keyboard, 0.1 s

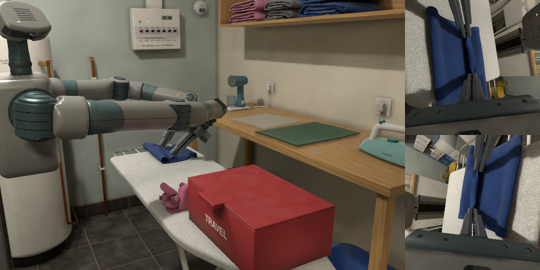R -127 459 1456, -71 70 -11, 64 70 33, 4. L -191 460 1580, -48 69 -54, -63 -70 -33, 4. Base. Camera 1369, 0 25 97, 100 2 0

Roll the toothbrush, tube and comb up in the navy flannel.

R> z2 L> x4
